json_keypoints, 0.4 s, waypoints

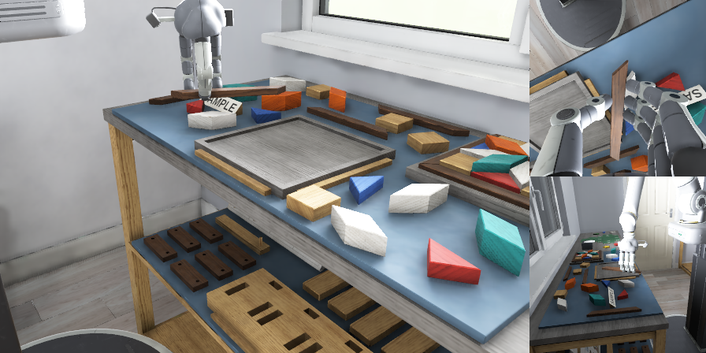R 421 23 115, 3 5 -100, 48 88 6, 19, tips 0 -21 176, 30 21 178, 0 21 178, -30 21 178. Base. Camera -117 -844 375, 57 71 -42, 78 -63 0
{"arm": {"points": [417.6, 17.1, 234.9, 412.0, 5.4, 114.0, 430.8, 39.7, 116.2], "thumb": [0.0, -21.5, 175.6], "index": [30.3, 21.0, 178.0], "middle": [0.0, 21.0, 178.1], "ring": [-30.3, 21.0, 178.1]}, "base": [0.0, 0.0, 0.000]}

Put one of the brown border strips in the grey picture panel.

{"arm": {"points": [430.7, -63.8, 222.9, 430.1, -68.3, 102.3, 432.9, -43.9, 103.9], "thumb": [0.0, -14.6, 173.3], "index": [30.3, 17.5, 177.0], "middle": [0.0, 17.0, 177.1], "ring": [-30.3, 17.0, 177.0]}}
